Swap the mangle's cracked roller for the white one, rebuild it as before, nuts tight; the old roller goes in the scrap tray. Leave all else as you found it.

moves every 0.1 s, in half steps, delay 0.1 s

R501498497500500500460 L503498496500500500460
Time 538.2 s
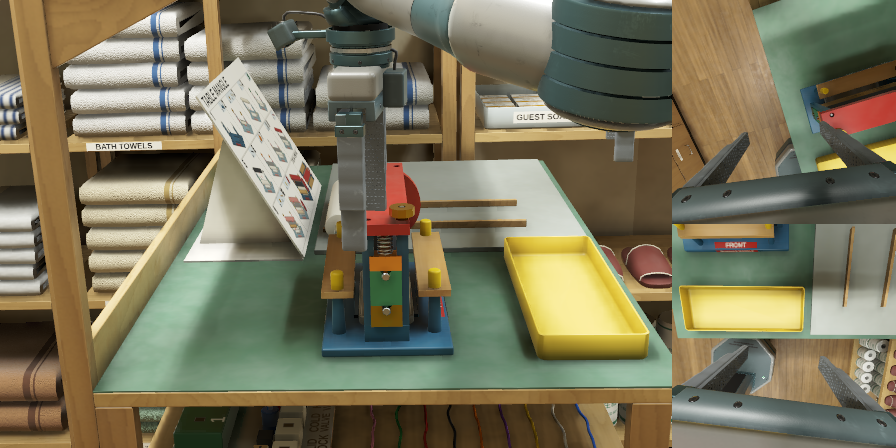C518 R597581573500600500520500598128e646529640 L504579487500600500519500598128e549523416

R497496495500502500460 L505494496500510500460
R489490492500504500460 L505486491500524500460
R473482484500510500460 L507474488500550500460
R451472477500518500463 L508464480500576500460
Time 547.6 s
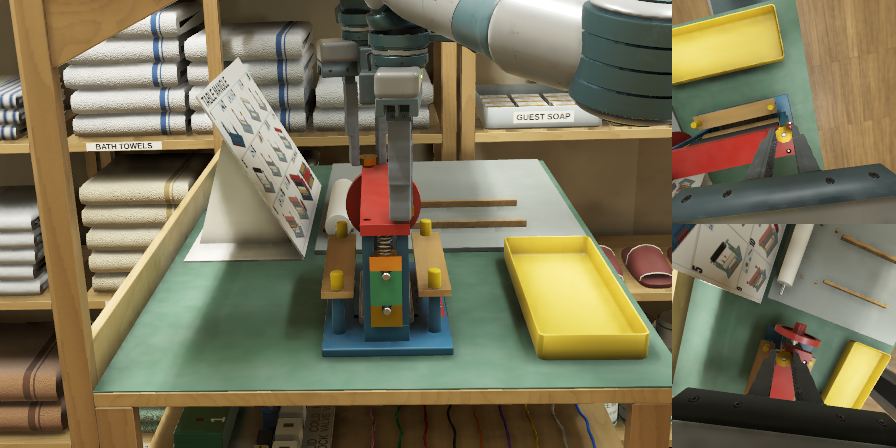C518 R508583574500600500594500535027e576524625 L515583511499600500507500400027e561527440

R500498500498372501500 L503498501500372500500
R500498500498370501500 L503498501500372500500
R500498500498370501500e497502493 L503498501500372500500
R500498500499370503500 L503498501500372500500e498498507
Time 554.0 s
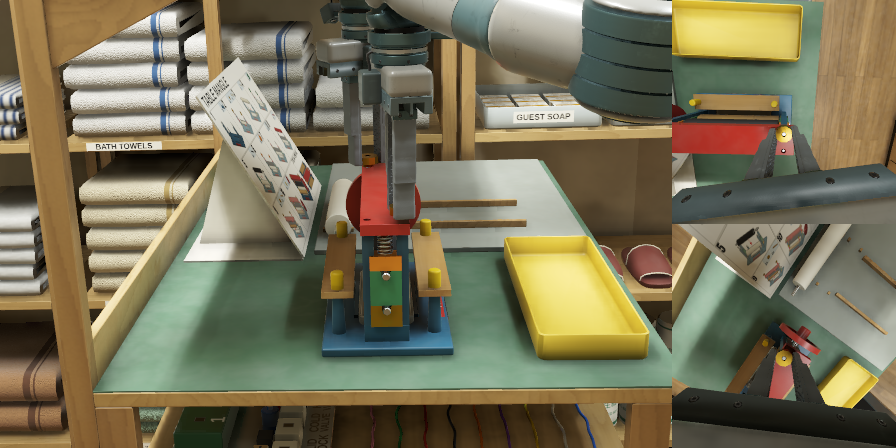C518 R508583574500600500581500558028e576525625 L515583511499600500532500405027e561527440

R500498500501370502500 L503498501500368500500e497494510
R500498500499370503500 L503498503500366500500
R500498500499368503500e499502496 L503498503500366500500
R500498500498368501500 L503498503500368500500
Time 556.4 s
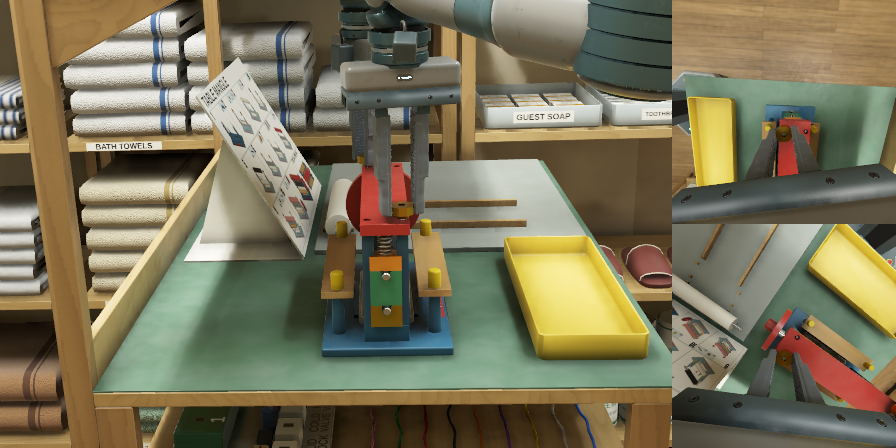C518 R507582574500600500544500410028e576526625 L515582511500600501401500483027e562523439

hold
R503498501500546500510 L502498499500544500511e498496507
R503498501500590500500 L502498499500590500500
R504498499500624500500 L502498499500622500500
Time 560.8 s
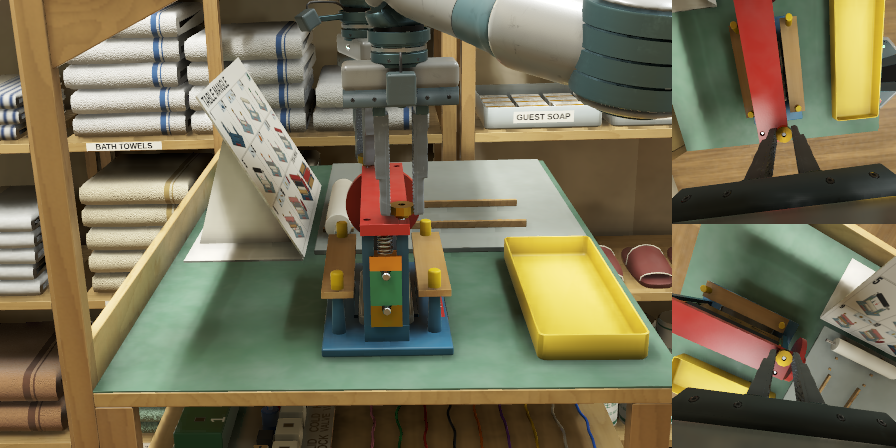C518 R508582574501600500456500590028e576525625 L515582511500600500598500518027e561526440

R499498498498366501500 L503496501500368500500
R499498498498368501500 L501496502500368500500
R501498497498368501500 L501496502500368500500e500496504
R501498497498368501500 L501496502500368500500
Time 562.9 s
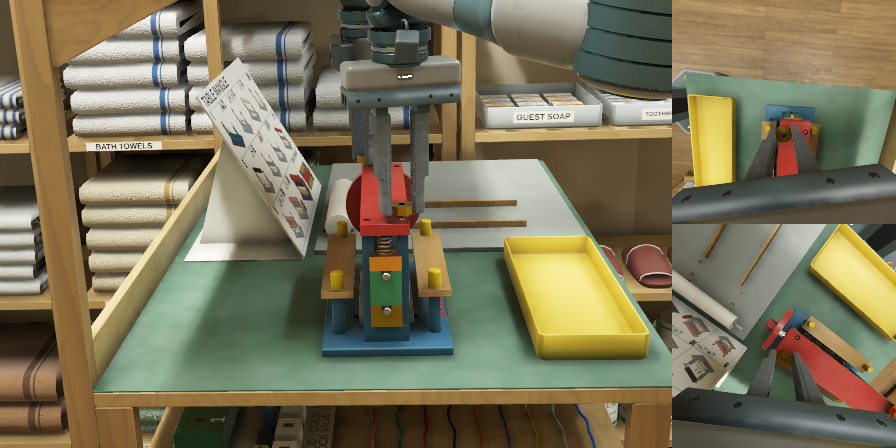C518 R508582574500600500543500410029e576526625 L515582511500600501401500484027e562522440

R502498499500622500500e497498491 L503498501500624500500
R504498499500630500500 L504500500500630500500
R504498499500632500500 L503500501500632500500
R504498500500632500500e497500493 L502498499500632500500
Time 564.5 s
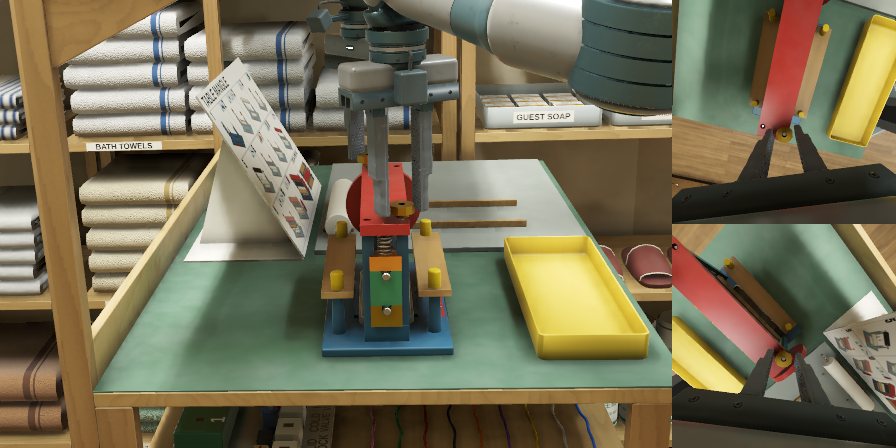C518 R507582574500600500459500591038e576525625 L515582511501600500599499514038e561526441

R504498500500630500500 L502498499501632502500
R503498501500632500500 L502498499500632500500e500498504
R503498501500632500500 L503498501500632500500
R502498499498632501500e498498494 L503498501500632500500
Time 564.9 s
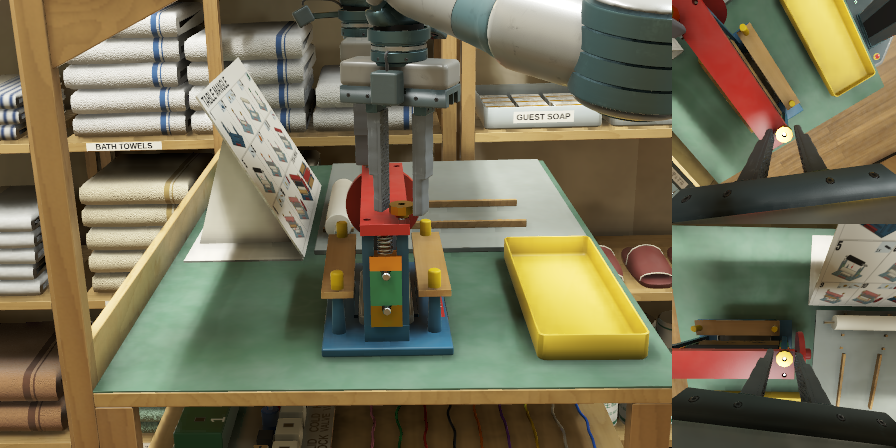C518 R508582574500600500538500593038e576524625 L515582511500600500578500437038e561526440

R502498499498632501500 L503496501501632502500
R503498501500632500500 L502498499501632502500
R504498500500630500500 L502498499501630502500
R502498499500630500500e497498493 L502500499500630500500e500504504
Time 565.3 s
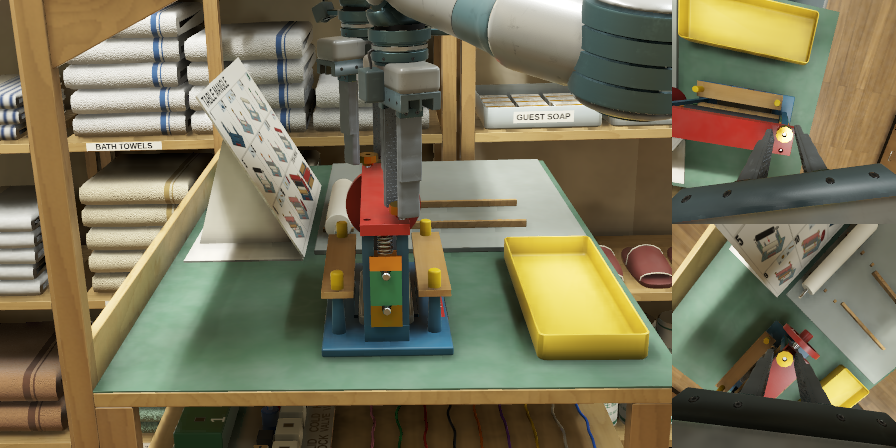C518 R507582574500600500593500536038e576524625 L515582511499600500508500400038e561528440

R503498501500632500500 L503498501500632500500
R503498501500618500461 L503496501500618500462
R504496500500542500500 L503498501500542500500
R500498500501456502500e497502493 L503498501500454500500
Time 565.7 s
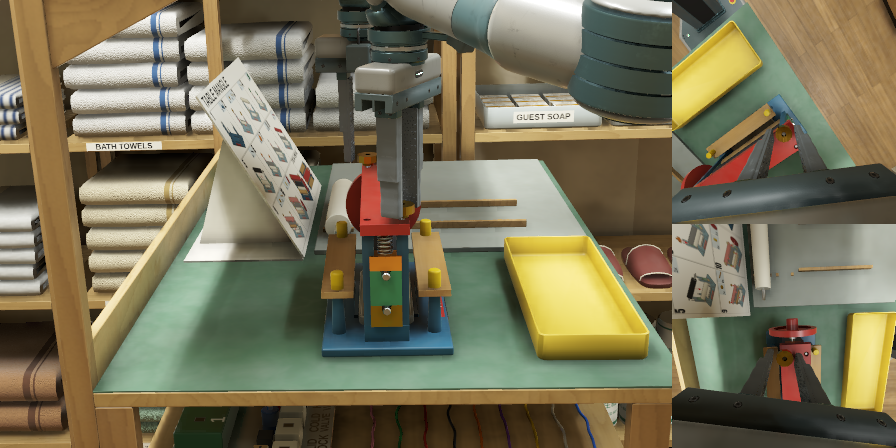C518 R508582574500600500593500462029e576523625 L515582511500600500438500422027e561528440

R502498499501394502500 L503498501500394500500e501496502
R502498499499372503500 L503498501500372500500
R502498499498366501500 L503498501500368500500
R500498500498366501500e498504494 L503498501500368500500
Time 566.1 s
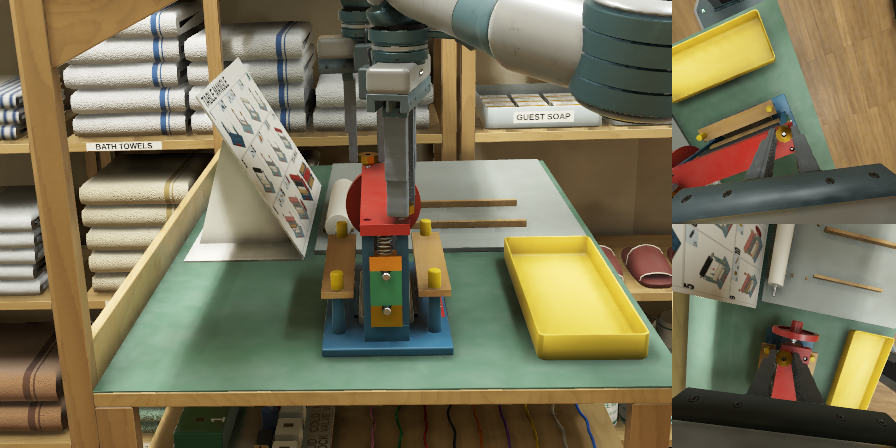C518 R508582574500600500598500521028e576524625 L515582511500600500492500400027e561527440

R500498500500368500500 L503498501500368500500
R500498500501368502500 L503498501500368500500e500496504
R500498500499368503500 L503498501500368500500
R502498499498368501500 L503498501500368500500
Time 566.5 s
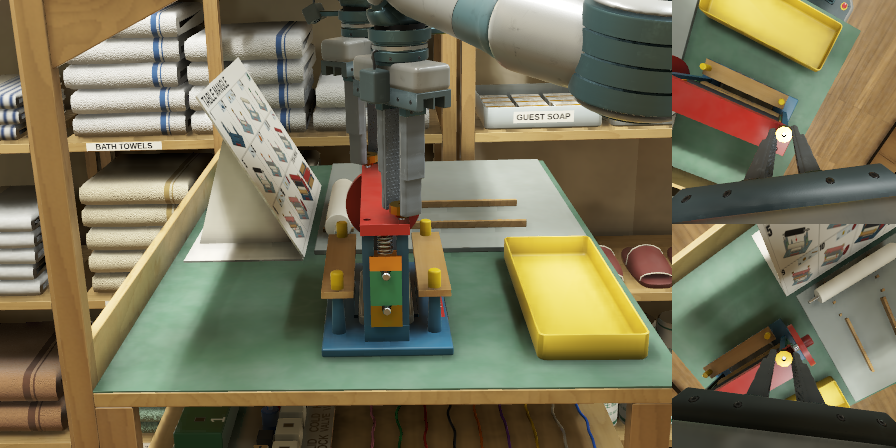C518 R508582574500600500552500586028e576524625 L515582511500600500567500426027e561526440

R502498499500368500500 L503498501500368500500
R502498499498368501500e497502493 L503498501500368500500e496496508
R502498499498368501500 L503498501500370500500
R502498499498368501500 L503498501500370500500
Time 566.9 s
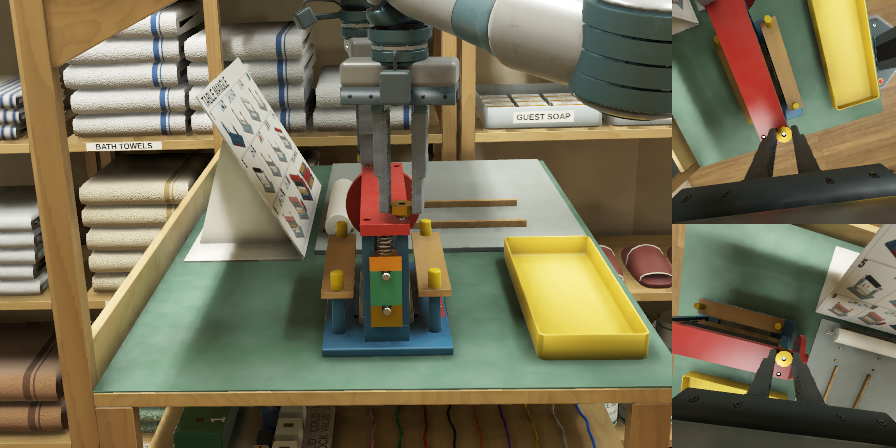C518 R508582574500600500473500596028e576524625 L515582511500600499600500498027e561526440

R502498499500368500500 L503498501500368500500e500496504
R502498499500368500500 L503498501500368500500
R502498499498370501500e495502491 L503498501500368500500
R502498499498370501500 L501498502500368500500
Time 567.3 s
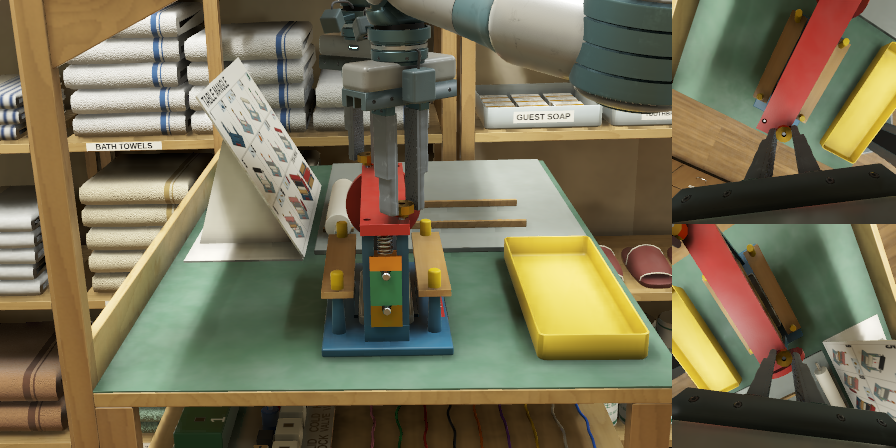C518 R508582574500600500412500547028e576525625 L516582511500600499570500571027e561525440

R502498499500368500500 L501498502500368500500
R502496499500368500500 L501498502500368500500e500496504
R502496499500368500500 L501498502500368500500
R502496499500368500500e497502493 L501498502500368500500
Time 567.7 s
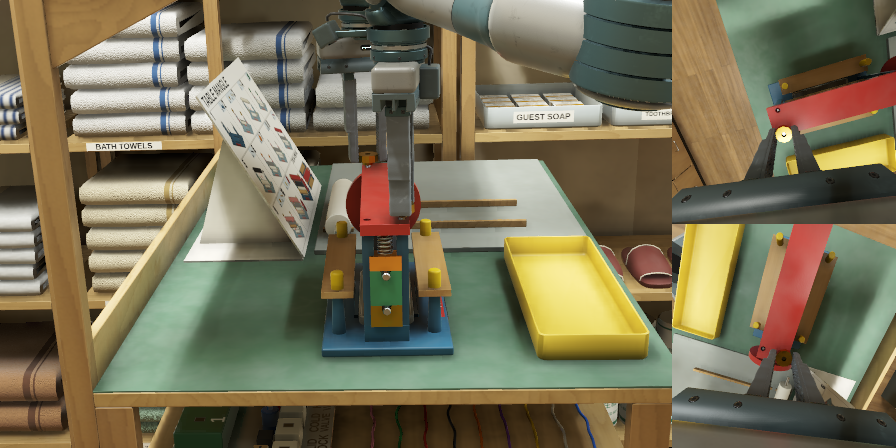C518 R508582574500600500405500468028e576525625 L516582511501600500497500600027e561524440

R502496499500368500500 L501498502501368502500
R502496499500368500500e497498493 L501498502501368502500
R502496499500368500500 L501498502501368502500
R502496499500368500500 L500498500500368500500e501494502
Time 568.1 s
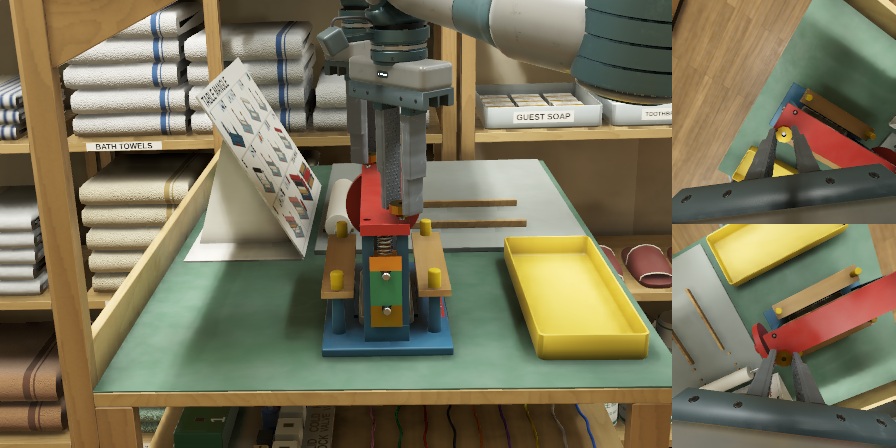C518 R508582574500600500458500409028e576525625 L516582511501600500425500566027e561524440

R502496499500368500500 L502498499500368500500
R502496499500376500500 L502498499500376500500
R502496499500414500500e497496491 L502498499500414500500
R502496499500456500500 L503498501500456500500
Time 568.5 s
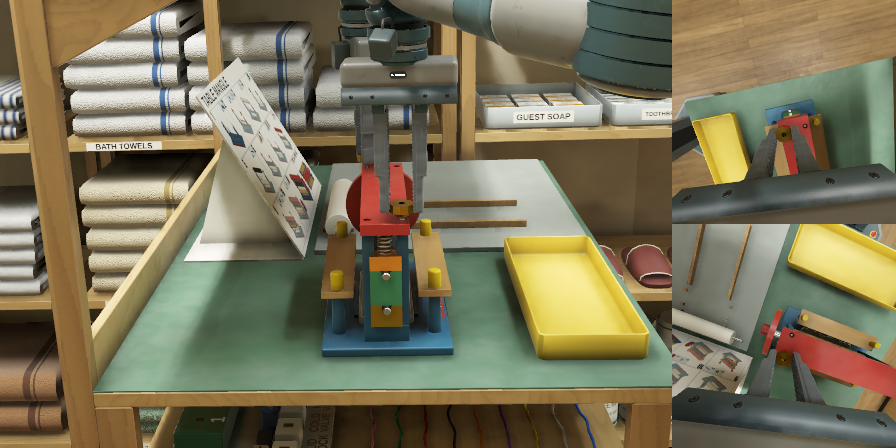C518 R508582574500600500534500406028e576526625 L515582511500600501400500494027e562523440

Le497496510
hold
hold
hold
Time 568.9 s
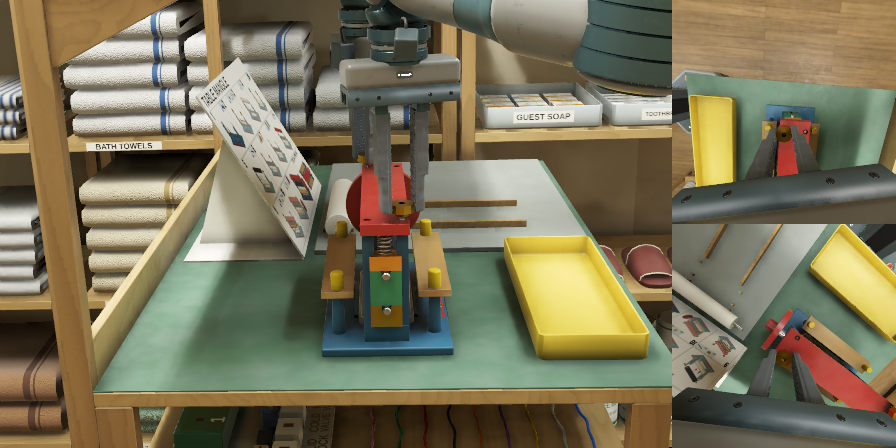C518 R508582574500600500544500410028e576525625 L515582511500600501401500483027e562522440

R502498499500546500510 L502498499500546500511
R502498499500594500500 L502498499500594500500
R502498499500628500500 L502498499500626500500
R503498501500634500500e497502493 L503498501500634500500e496510508
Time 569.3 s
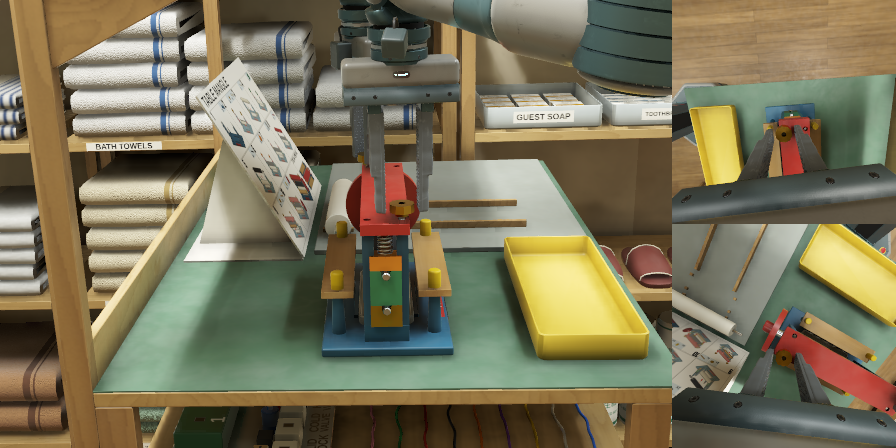C518 R508582574500600500512500401038e575525624 L515582511500600500401500517038e562523440

R503498501500634500500 L503498501500634500500
R503496501500634500500 L504498499500636500500e496506508
R503498501500636500500 L504498499500634500500
R503498501500636500500e497496493 L502498499500634500500
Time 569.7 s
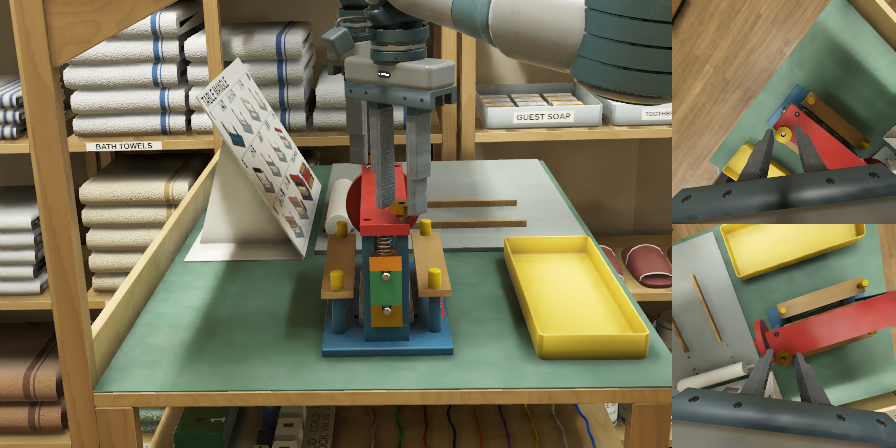C518 R508582574500600500435500424038e575525625 L515582511501600500446500584038e561524440

R504500500500636500500 L502500499500634500500e498506507
R503498501500634500500 L503498501500636500500
R504496499500634500500 L503496501501636502500
R502498499500634500500 L503498501501636502500
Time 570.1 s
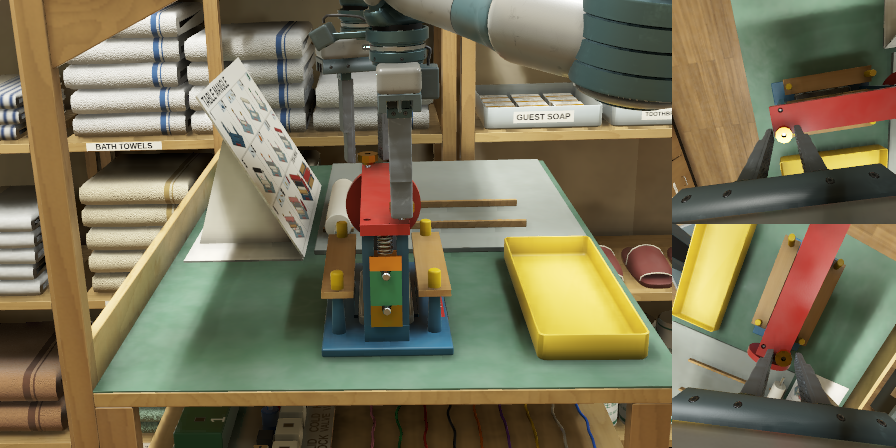C518 R507582574500600500400500497038e576525625 L515582511501600500526500597038e561525440

R504498499500636500500 L502498499500634500500e500502504
R502500499500636500500e497498493 L502498499500634500500
R503498501499636498500 L502496499500634500500
R503498501500634500500 L503498501500636500500
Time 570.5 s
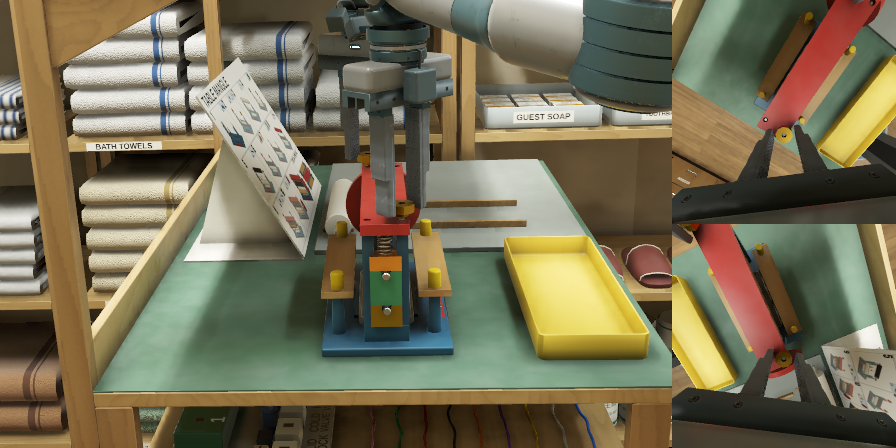C518 R507582574500600500431500572038e576524625 L515582511501600500589500546038e561525440

R504498500500634500500 L502500499500636500500
R502498499500634500500e500498496 L502500499501634502500
R502498499500636500500 L502498499501634502500
R502496499500636500500 L503496501501634502500e498504505
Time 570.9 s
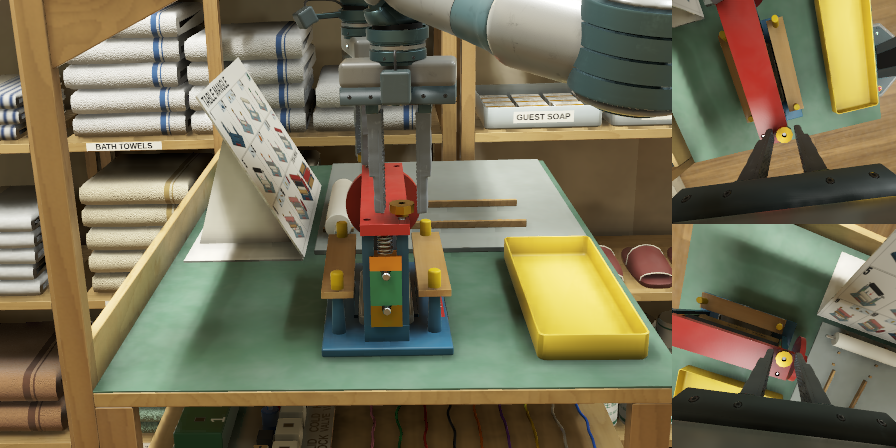C518 R507582574500600500507500600038e576524625 L515582511500600500594500465038e561527440

R504498500500634500500 L503498501500636500500
R503498501498634501500 L503498501500634500500
R503500501498634501500e498500494 L502500499500634500500e499504503
R503498501500636500500 L502498499501634502500
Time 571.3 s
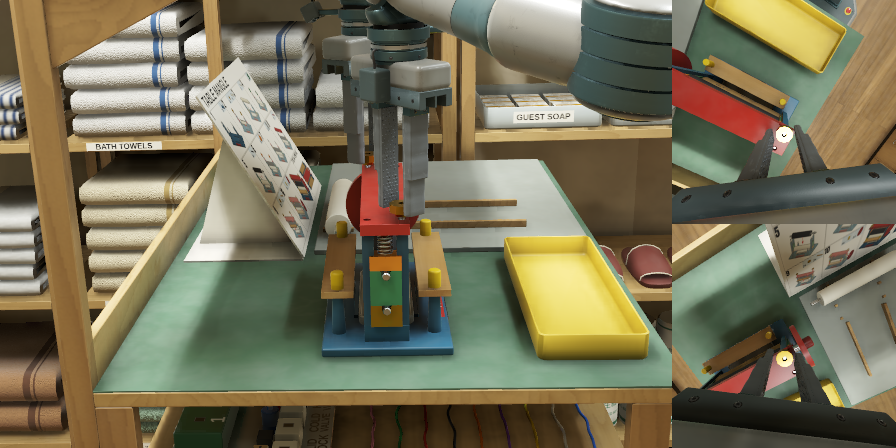C518 R507582574500600500578500562038e576524625 L515582511500600500537500407038e561527441

R504496500500636500500 L502496499501636502500
R504496499500620500461 L504496500501620502462
R502498499500542500500e497498493 L503498501500542500500e500500506
R503500501500454500500 L503498501500454500500
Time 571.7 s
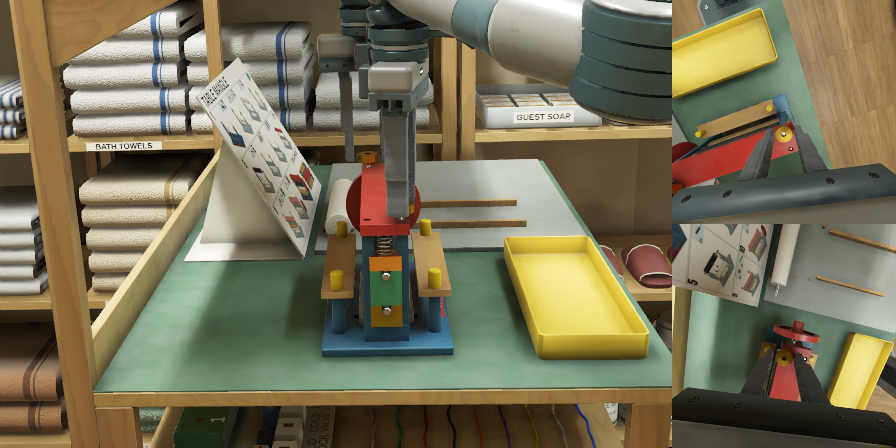C518 R508581574500600500599500489028e576523625 L515582511499600500462500408029e561528440

R500498500500392500500 L503498501500392500500
R500498500498368501500 L503498501500370500500
R500498500498364501500e498506494 L503498501500366500500e498496507
R500498500498364501500 L503498501500364500500
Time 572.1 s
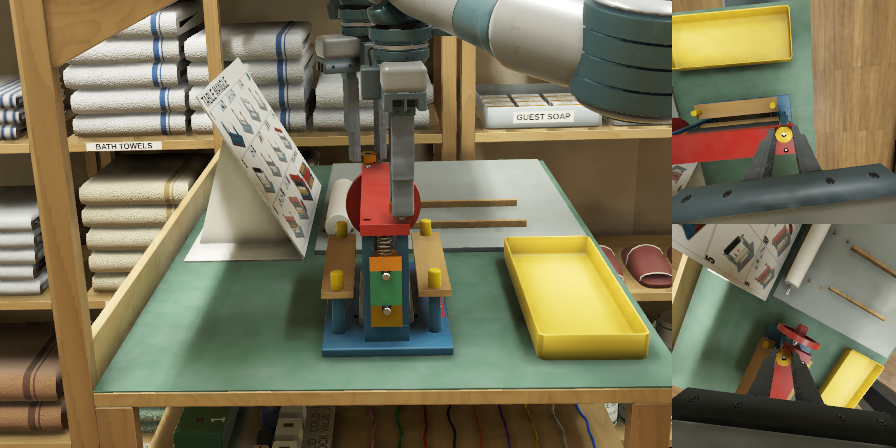C518 R508581574500600500588500548027e576524625 L515582511499600500521500402029e561527440

R500498500501364502500 L503498501500364500500
R500498500499364503500e495504493 L503498501500364500500
R500498500499364503500 L503498501500366500500
R500498500498364501500 L503498501500366500500e498494507
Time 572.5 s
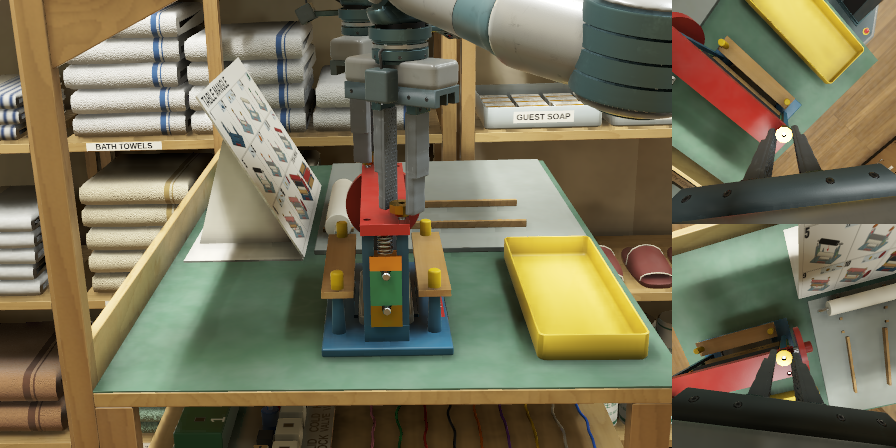C518 R508581574500600500524500597027e576524625 L515581511500600499587500450029e561527441

R500498500498364501500 L503498501500366500500
R499498498498364501500 L503498501500364500500
R499498498498364501500e497504491 L503498501500364500500
R499498498498364501500 L503498501500364500500e500496504
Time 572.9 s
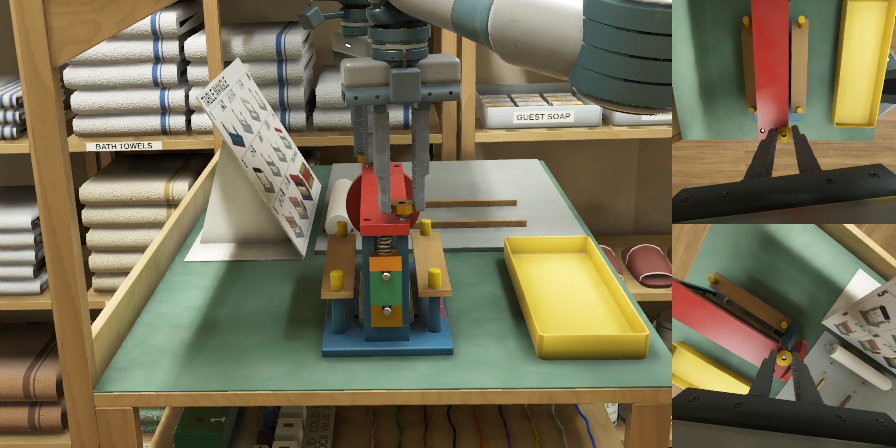C518 R508581574501600500445500583027e576525625 L515581511500600499595500531029e561526441

R499498498498364501500 L503498501500366500500
R499498498498364501500 L503498501500366500500
R501498497498364501500e497504493 L503498501500366500500e499498503
R501498497498362501500 L503498501500364500500
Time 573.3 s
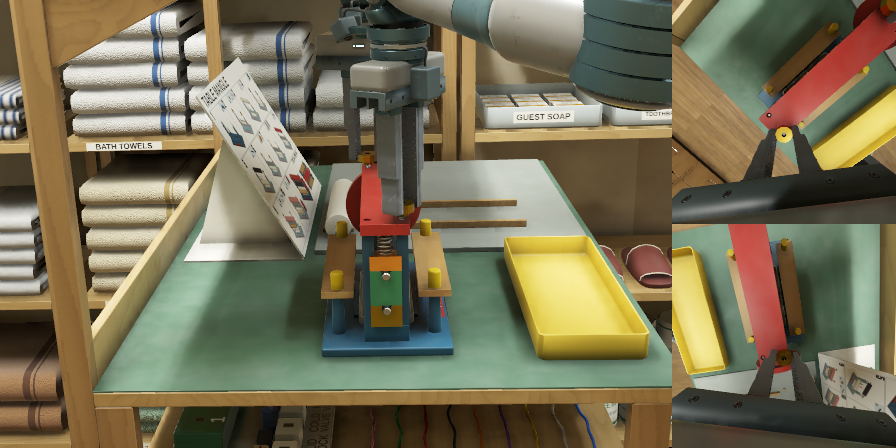C518 R508581574500600500401500515027e576525625 L515581511501600499542500591029e561525441

R501498497498362501500 L503498501500364500500
R501498497500364500500e497502491 L503498501500364500500e501494502
R501496497500364500500 L503496501500366500500
R502496499500364500500 L502494499501366502500
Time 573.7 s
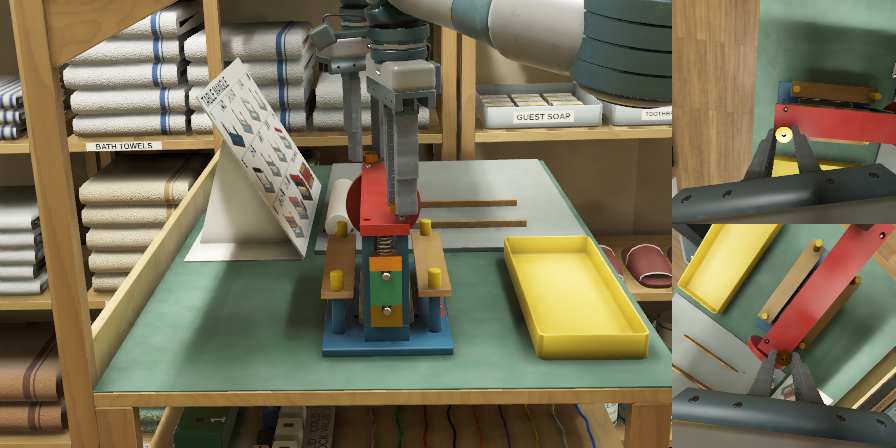C518 R508581574500600501423501437027e575525624 L515581511501600500460500592029e561523440

R502494499498364501500 L502494499501366502500
R502494499498366501500e498500494 L502492499501366502500e499494503
R502492499500366500500 L503492501500364500500e501488504
R502492499500372500500 L503492501500372500500
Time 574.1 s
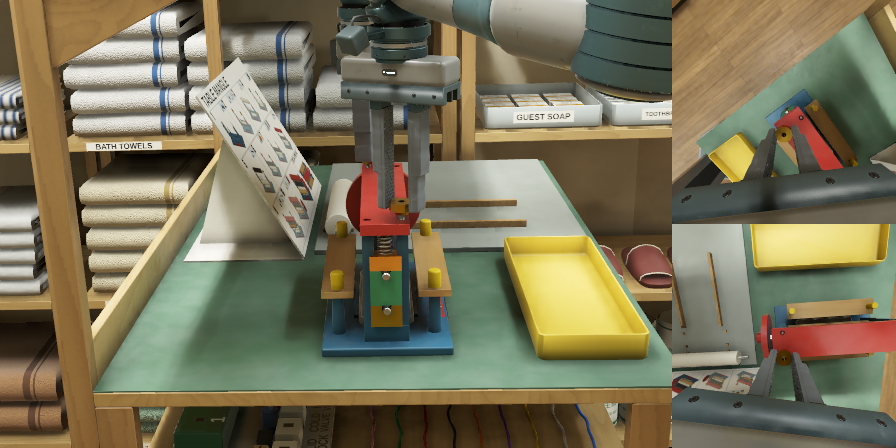C518 R507581574500600500495500400027e575525624 L515581511500600500406500533029e562522440

R504494500500410500500 L503494501500412500500
R503496501 L502498499500456500500
hold
L502498499
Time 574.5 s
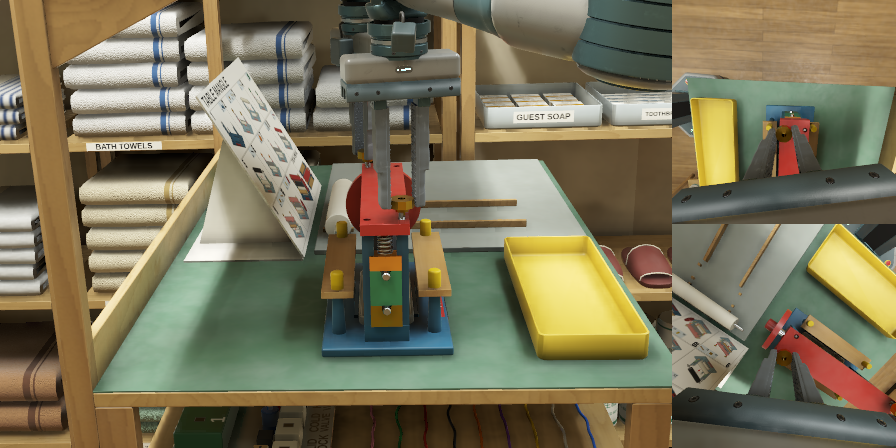C518 R507580574500600500543500410027e575525624 L515580511500600500401500484029e562521440

hold
R504496499 L502496499
R504484499 L503490501
R504472500500504500500 L503480501
R511466496500524500500 L504462500500502500500
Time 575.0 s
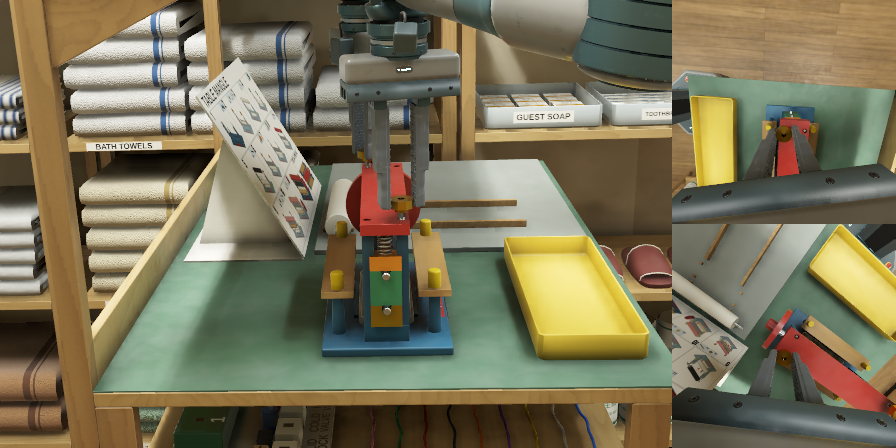C518 R507579574500600500543500410027e575524624 L515580511500600500401500484029e562520440

R519470493500550500500e501482497 L506448500501506502500
R529478487500578500500e504486505 L510448498500516500500
R535486485500596500500e502490506 L516456496500528500500
R538494482500608500500 L523472494500546500500
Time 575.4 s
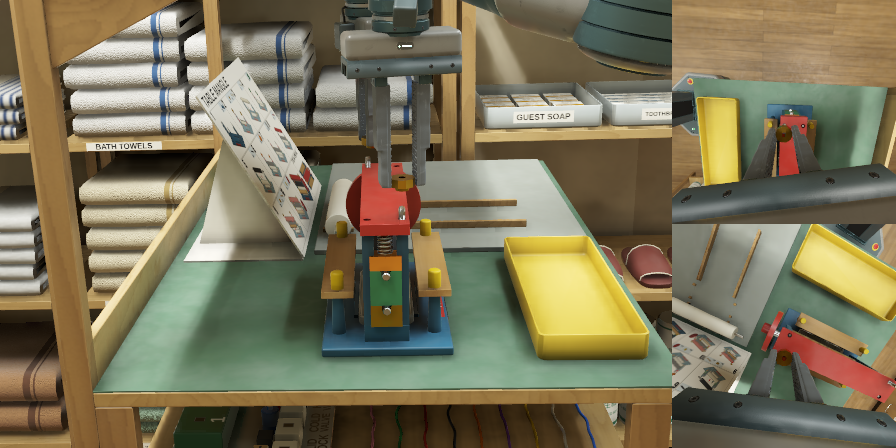C518 R511574572500600500511500401027e576521626 L516572511500600500401500490029e563516440

R537498480500612500500 L529484491500558500500
R537496480499612498500 L534496489500570500500
R539496479499612498500e501500504 L539502490499576498500
R540496481499612498500e501496504 L541504489500582500500
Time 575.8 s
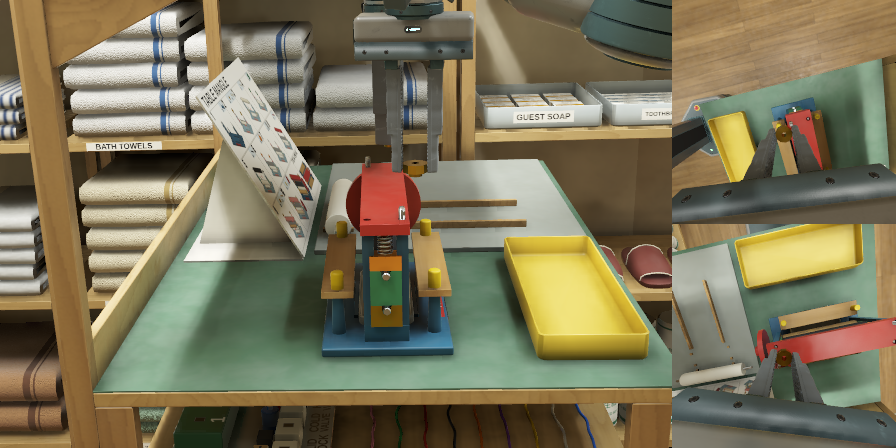C518 R517574569500600500446500416027e577521628 L521569509500600501403500526029e564517436

R540496481500612500500e501492504 L541504489500582500500
R538496482500612500500e505492507 L540506487500582500500
R538496482500614500500 L540506487499582498500
R538496482500614500500 L540508487499582498500
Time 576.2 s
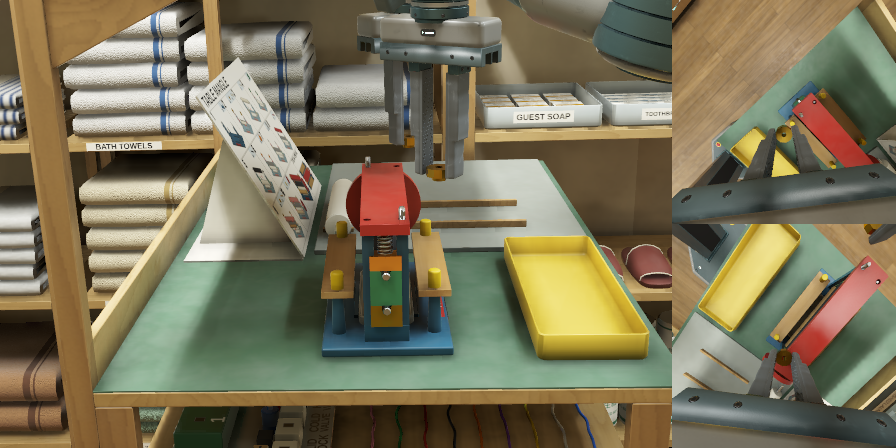C518 R523574565500600500405500469027e578519630 L528571507500600501428499570029e565519431

R538496482499612498500 L539508490499580498500e504512483
R538496482499612498500 L537512491500576500500e506514481
R538496482499612498500 L535518491500570500500e504516483
R538496482500614500500 L531530493500558500500e503524486
